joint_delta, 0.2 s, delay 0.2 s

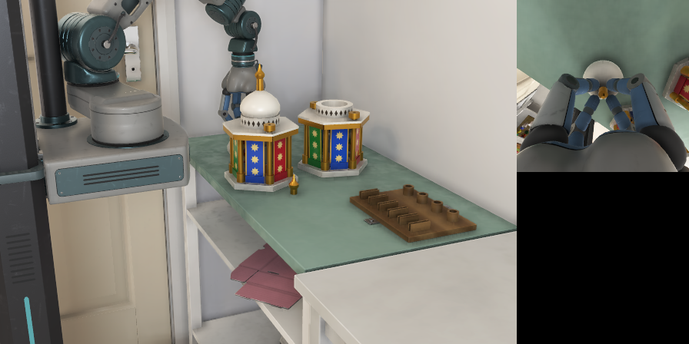R joints -102 80 41 94 0 45 111, 418 324 838, 0 0 -100, 2 -100 0, 24, tips 0 -22 158, 22 0 157, 0 22 158, -22 0 157. Torso joints 592. Base. Camera -173 -1286 1304, 34 88 -33, 93 -37 -1

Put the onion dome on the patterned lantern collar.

R500500501501500498500489t500506500i495500500m500495500r505500500 B500500500
